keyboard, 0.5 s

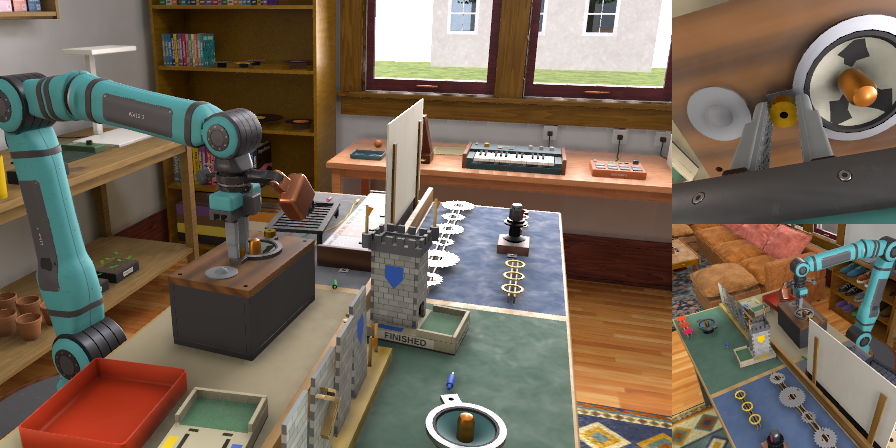R -187 438 1144, 0 100 0, 39 0 92, 22. Base. Camera 604, 0 32 95, 100 0 0

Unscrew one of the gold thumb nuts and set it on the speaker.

> s1 q60 x10
